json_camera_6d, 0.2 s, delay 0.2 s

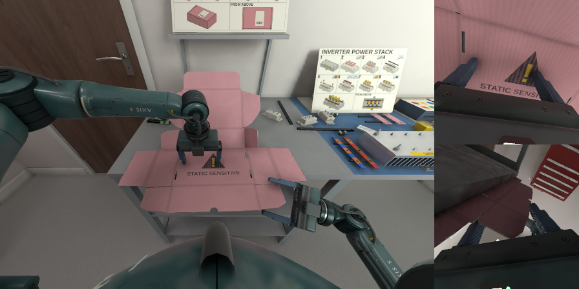R 151 149 415, -96 -25 13, -27 94 -20, 84. L -54 53 492, 0 67 74, 100 -2 2, 105. Base. Head 0 42. Camera 1183, 0 -75 -67
{"right": {"position": [0.151, 0.149, 0.415], "rotation": [0.076, 0.232, 0.970, -0.269, 0.941, -0.204], "gripper": 0.084}, "left": {"position": [-0.054, 0.053, 0.492], "rotation": [-0.028, -0.738, 0.674, 1.000, -0.018, 0.023], "gripper": 0.105}, "base": [0.000, 0.000, 0.000], "head": [-0.001, 0.732]}

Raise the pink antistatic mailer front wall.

{"right": {"position": [0.144, 0.148, 0.417], "rotation": [0.076, 0.234, 0.969, -0.269, 0.941, -0.207], "gripper": 0.084}, "left": {"position": [-0.055, 0.064, 0.502], "rotation": [-0.027, -0.738, 0.674, 0.999, -0.004, 0.036], "gripper": 0.105}, "base": [0.000, 0.000, 0.000], "head": [0.001, 0.730]}
